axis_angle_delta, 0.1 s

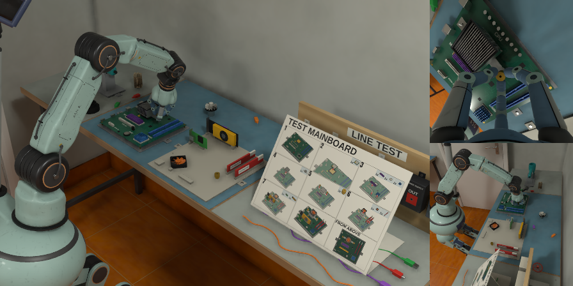R 523 145 43, 1 37 -93, 29 -89 -35, 13, tips 0 -15 147, 12 7 145, -12 7 145. Base. Camera -658 -1385 1148, 58 61 -54, 72 -69 0

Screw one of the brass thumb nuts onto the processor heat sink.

position: 0.0 0.0 0.0; rotation: 0.02 0.38 -0.93 29.9; gripper: 0.0; thumb: 0.0 1.1 -0.6; index: -1.2 -0.8 -0.7; middle: 0.8 -0.6 -0.5
base: 0.0 0.0 0.0
